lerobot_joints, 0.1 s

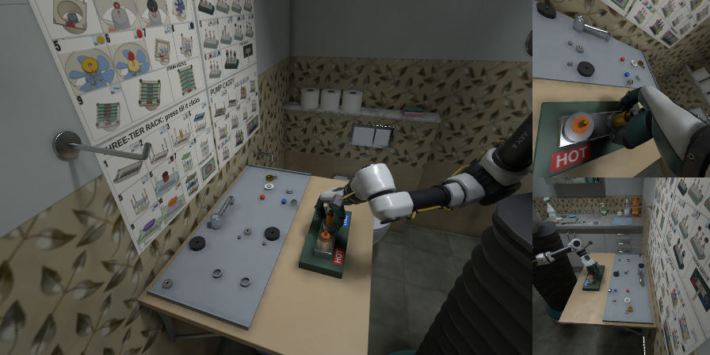R joints -17 21 115 -16 -86 74, 309 -405 83, 0 0 -100, 41 -91 0, 43, tips 15 18 125, 24 76 125, 6 76 126, -10 40 66, -22 39 60. Torso joints 412. Base. Camera 581 154 638, -13 -83 -55, -98 18 -3
{"j1.pos": -17.2, "j2.pos": 20.8, "j3.pos": 115.0, "j4.pos": -15.9, "j5.pos": -85.7, "j6.pos": 74.1, "grip.pos": 45, "thumb_x.pos": 14.9, "thumb_y.pos": 17.9, "thumb_z.pos": 124.6, "index_x.pos": 23.7, "index_y.pos": 76.1, "index_z.pos": 125.3, "middle_x.pos": 6.3, "middle_y.pos": 76.4, "middle_z.pos": 125.6, "ring_x.pos": -10.1, "ring_y.pos": 40.1, "ring_z.pos": 66.0, "little_x.pos": -21.6, "little_y.pos": 39.0, "little_z.pos": 59.5, "t1.pos": 411.6, "forward.pos": 0.0, "left.pos": 0.0, "turn_left.pos": 0.0}

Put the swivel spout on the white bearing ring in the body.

{"j1.pos": -16.9, "j2.pos": 22.5, "j3.pos": 118.4, "j4.pos": -14.3, "j5.pos": -89.5, "j6.pos": 73.8, "grip.pos": 45, "thumb_x.pos": 15.0, "thumb_y.pos": 17.7, "thumb_z.pos": 124.6, "index_x.pos": 23.7, "index_y.pos": 75.8, "index_z.pos": 125.3, "middle_x.pos": 6.2, "middle_y.pos": 76.5, "middle_z.pos": 125.5, "ring_x.pos": -10.1, "ring_y.pos": 40.2, "ring_z.pos": 65.9, "little_x.pos": -21.1, "little_y.pos": 39.2, "little_z.pos": 59.7, "t1.pos": 411.6, "forward.pos": 0.0, "left.pos": 0.1, "turn_left.pos": 0.0}
